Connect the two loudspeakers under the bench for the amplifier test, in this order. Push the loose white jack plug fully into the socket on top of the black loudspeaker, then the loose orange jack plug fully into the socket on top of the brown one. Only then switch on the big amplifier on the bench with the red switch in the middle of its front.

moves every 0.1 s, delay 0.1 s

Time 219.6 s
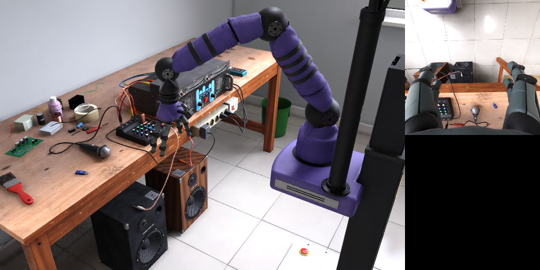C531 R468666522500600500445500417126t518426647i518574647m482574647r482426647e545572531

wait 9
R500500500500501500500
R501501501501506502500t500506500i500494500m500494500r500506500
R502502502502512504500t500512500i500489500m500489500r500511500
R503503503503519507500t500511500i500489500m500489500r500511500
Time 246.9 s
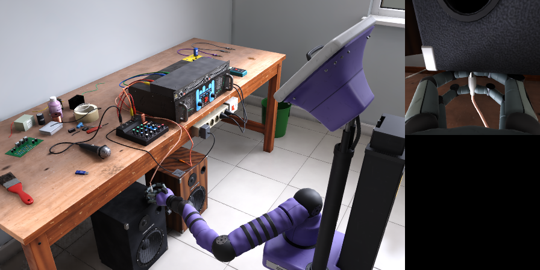C531 R427795618427510567433502426003t517490628i518509629m482509628r482490629e513774505

R500499500
hold
hold
hold
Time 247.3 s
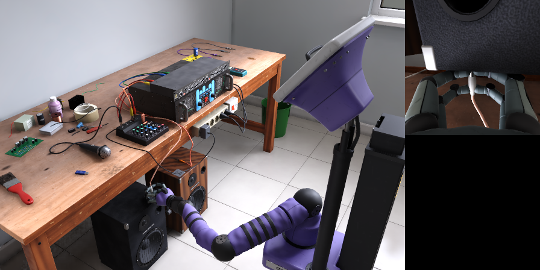C531 R427795618427510567433502426003t517490628i518509629m482509628r482490629e513774505

hold
hold
R500498500
hold
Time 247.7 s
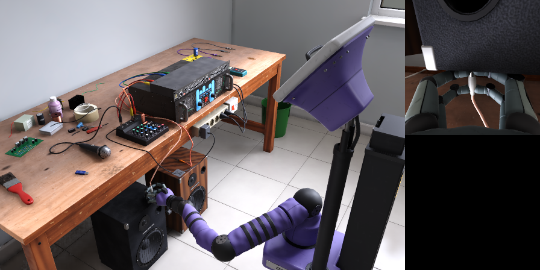C531 R427795618427510567433502426003t517490628i518509629m482509628r482490629e514774505

hold
Rt501511493i500481487m500481488r500520487
Rt500500501i500499500m500498500r500501500
Rt500499500i500500501m500499500r500501500
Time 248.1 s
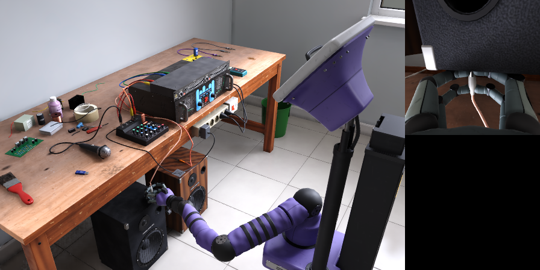C531 R428795618427510567433502426004t518489629i518509629m482510629r482489630e514774505

Rt500498500i500501500m500500499r500500499
R499499501t500498500i500501499m500501499r500500499
Rt500497501i500501499m500501499r500499499
Rt500490502i500511500m500510501r500491500
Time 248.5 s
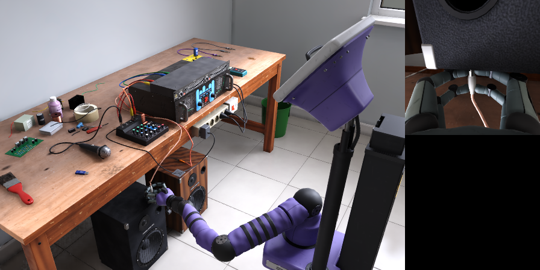C531 R427794618427510567433502426009t518487629i518512629m482512628r482487630e514774505

Rt500488502i500512500m500512501r500489500
Rt501493501i500510501m500509502r500492501
Rt501499500i500503501r500497501
Rt500502500m500500501
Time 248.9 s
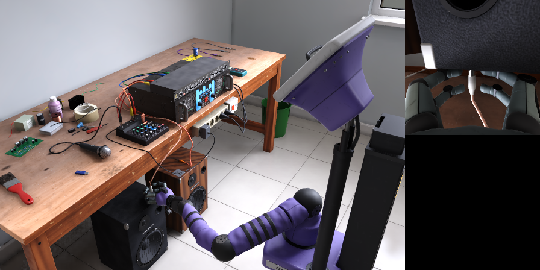C531 R427794619427510567433502426030t518477631i518522630m482522630r482478630e513774505

Rt500502500r500501500
R503499498
R507498494499500500500
R511497490498500500500
